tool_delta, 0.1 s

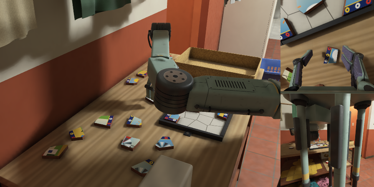R 80 517 990, 2 100 0, -74 1 -67, 85. Base. Camera 560, 0 47 88, 100 0 0

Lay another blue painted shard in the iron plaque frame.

R485514513498499507500
